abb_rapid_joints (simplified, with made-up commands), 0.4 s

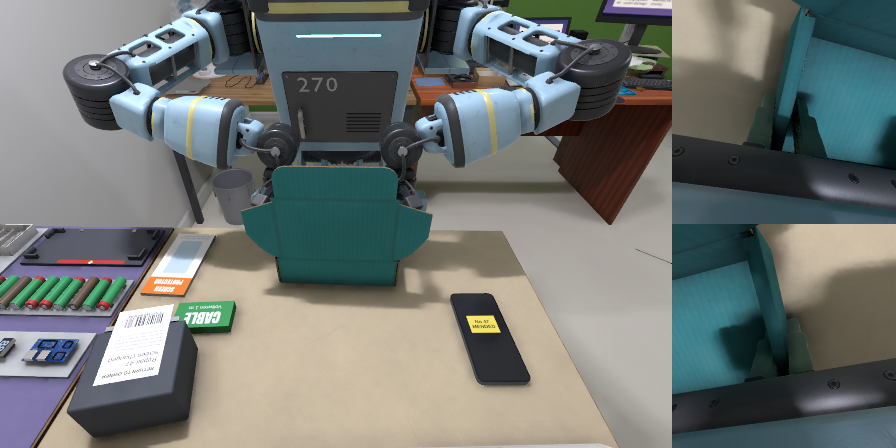R joints 106 30 -106 117 61 -76 94, 429 -99 821, 21 0 -98, -2 -100 -1, 9. L joints 110 32 -108 117 64 -72 90, 436 107 827, 21 -2 -98, -3 -100 1, 20. Torso joints 426. Base. Camera 949 25 1293, -79 -4 -62, -4 100 -1
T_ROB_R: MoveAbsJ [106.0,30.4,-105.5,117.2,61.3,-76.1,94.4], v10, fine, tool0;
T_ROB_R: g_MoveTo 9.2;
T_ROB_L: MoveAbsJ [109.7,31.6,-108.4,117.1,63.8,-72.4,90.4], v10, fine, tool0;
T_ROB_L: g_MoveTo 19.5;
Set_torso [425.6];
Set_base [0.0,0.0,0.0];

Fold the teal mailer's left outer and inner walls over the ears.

T_ROB_R: MoveAbsJ [105.8,30.5,-105.7,116.9,61.4,-75.7,93.9], v10, fine, tool0;
T_ROB_R: g_MoveTo 6.6;
T_ROB_L: MoveAbsJ [109.2,31.5,-109.0,116.9,62.5,-72.8,90.8], v20, fine, tool0;
T_ROB_L: g_MoveTo 7.9;
Set_base [-0.1,0.0,0.0];
